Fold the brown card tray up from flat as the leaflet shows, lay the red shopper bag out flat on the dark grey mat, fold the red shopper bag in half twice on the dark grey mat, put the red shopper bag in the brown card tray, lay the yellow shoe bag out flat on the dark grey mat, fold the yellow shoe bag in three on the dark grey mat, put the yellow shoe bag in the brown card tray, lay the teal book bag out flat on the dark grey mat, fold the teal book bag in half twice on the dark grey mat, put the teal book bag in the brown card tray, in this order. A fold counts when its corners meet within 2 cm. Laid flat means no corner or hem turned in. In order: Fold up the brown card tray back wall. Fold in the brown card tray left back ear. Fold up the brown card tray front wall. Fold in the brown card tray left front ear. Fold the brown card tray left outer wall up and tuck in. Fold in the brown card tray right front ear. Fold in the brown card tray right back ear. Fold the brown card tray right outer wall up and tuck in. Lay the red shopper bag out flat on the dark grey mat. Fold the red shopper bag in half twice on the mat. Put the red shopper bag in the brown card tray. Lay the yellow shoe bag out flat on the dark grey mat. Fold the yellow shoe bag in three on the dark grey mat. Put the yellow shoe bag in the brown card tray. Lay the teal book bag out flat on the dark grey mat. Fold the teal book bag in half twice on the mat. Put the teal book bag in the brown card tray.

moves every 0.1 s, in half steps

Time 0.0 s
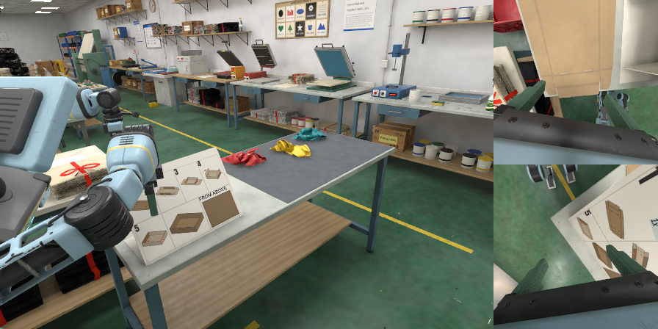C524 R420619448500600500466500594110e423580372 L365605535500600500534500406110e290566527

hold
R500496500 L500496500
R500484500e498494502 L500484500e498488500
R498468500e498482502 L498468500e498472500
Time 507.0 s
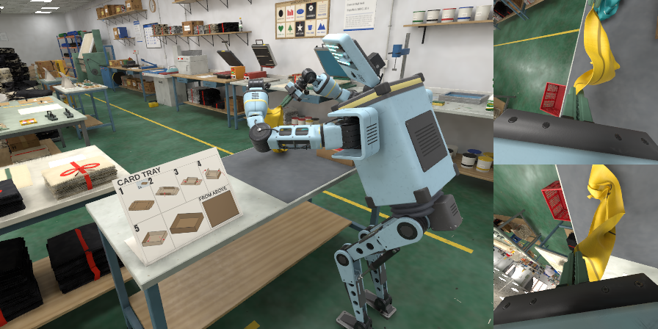C524 R545598674433574507554555436002e649595674 L511597645505573568554555437002e511599543

R500458500e502456491 L500458500e509462504
R500462500e502460491 L500460500e511464502
R502458500e504458489 L500458500e510462500
R502456500e504454489 L502456500502500502500e512460500
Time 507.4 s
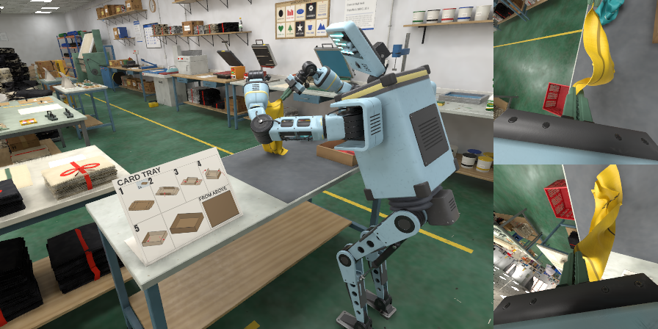C524 R545587674433574507554556437002e649585672 L511586645504574568554555436002e513590544

R500456500e505452487 L502456500e514460499
R500454498e505450485 L500454498e516456499
R500456500500502502500e507450484 L500456498e516454499
R500460500e508452482 L500460500e518456500
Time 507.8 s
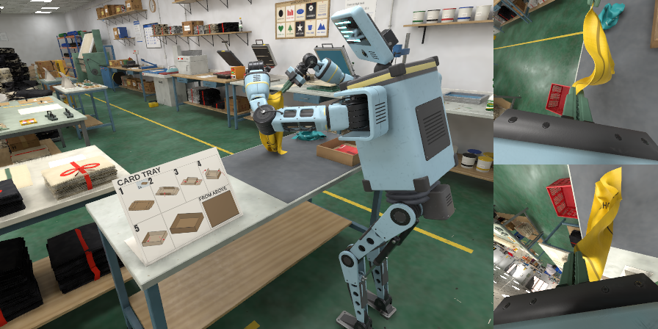C524 R545577674432573508553556437002e650574669 L511576644504573568553556437002e516580544

R500466500e506454478 L500466500e522458499
R500468500e505450474 L500468500e526458499
R500480502500500498500e506454470 L498480502e531462500
R499498504e503470473 L496500503498498498500e527478503
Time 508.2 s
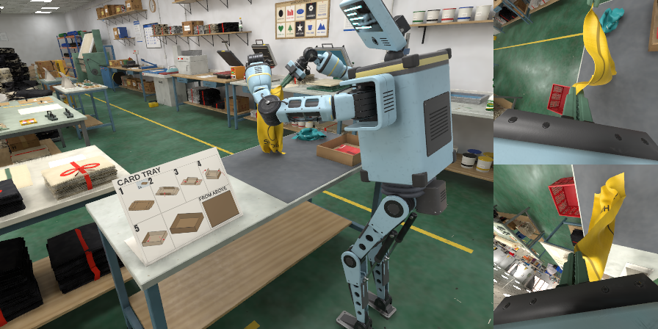C524 R545569674433573508554556437002e652563663 L511569644504573568553556437002e522571544

R496514503498500498500 L496514503e516498507
R498516502 L498516502498500498500e503508505
R498500502
hold
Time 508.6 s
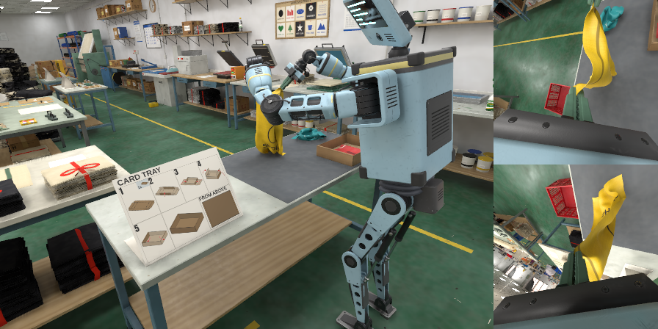C524 R545573674434574507554554436002e652563662 L510572645505574567554554436002e524572544

R502490498500500500500
hold
R495498503505500503500 L495498505503500504500
R474496524524500516500 L477494529518498519500
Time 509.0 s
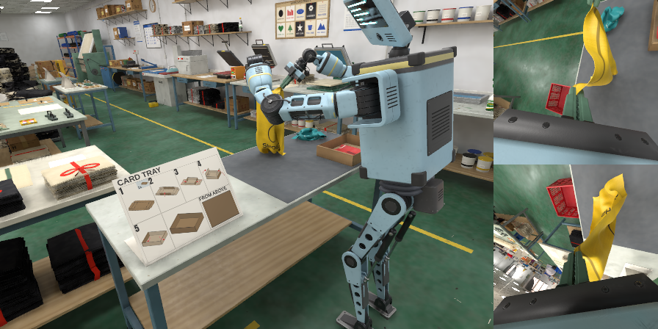C524 R544572674433574507554555437002e651563662 L510571645504574568554555436002e524571544

R454490546541500528500 L462488553536498535500
R454472553539498533500 L456472556540502535500
R458452552532494534500 L453452551536506527500
R458436556528488535500 L449434547537510523500
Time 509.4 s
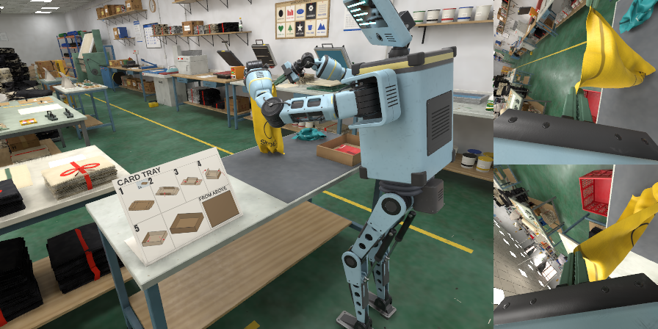C524 R535566685418553523540580456002e651565661 L501566657491553584538580453002e525574546

R457430560528486535500 L445428550540512524500
R457426560528486537500 L445426550542512524500
R458430556528488535500 L449428547539510522500
R473452538519494525500e474478483 L464452532526506515500
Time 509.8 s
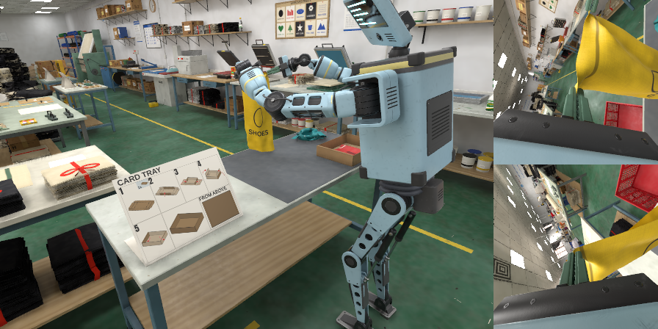C524 R526552698406526521521595477002e645562657 L490551667494526596520595476002e529570554

R491478514508498511500e493488495 L486478511511502506500
hold
hold
hold
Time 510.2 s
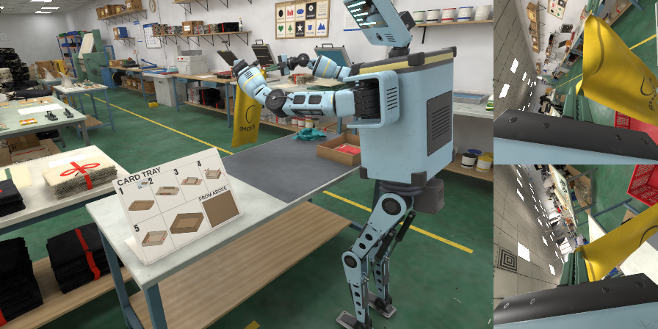C524 R525549699405521521517597480002e644561657 L488548669494521598517597480002e530568556

hold
hold
R500498500
L500496500
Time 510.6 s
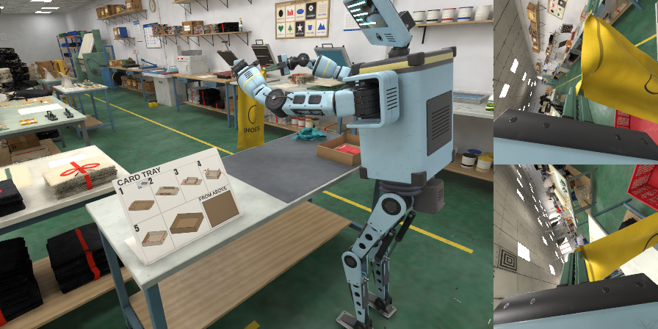C524 R525549700405521521517597480002e644561657 L488548669494521598517597480002e530568556

hold
hold
hold
hold
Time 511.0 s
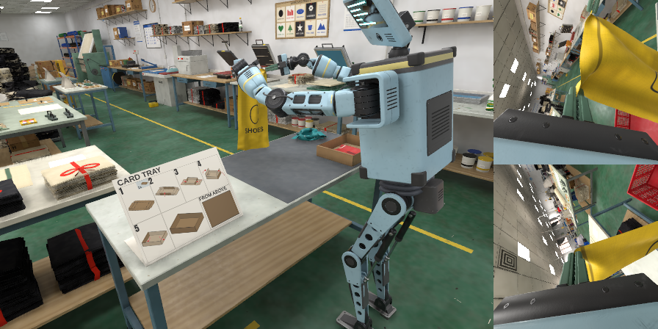C524 R525549700405521521517597480002e644561657 L488548669494521598517597480002e530568556

hold
R503498504 L497500496
R508500507 L492502493
R510500508 L490502492
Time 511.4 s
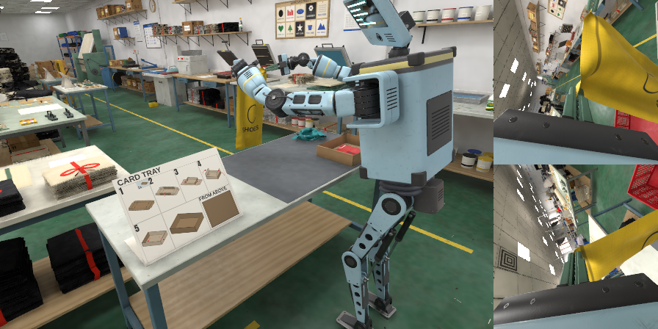C524 R525549700405521521517597480002e645561657 L488548668494521598517597480002e530568556

R508502509 L492500493
R508500509 L492500493
R510500508 L491500494
R510500508 L490502492
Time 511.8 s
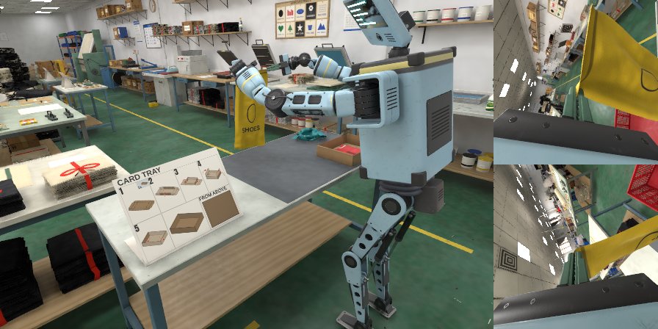C524 R527549702405521521517597480002e646561658 L486549667494521598517597480002e530568555

R498500498 L502498502
hold
hold
hold
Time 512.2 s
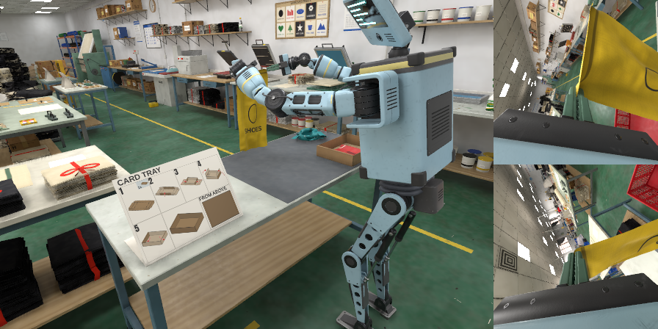C524 R527549701405521521517597480002e646561658 L486548667494521598517597480002e530568555

hold
R500500502
hold
hold
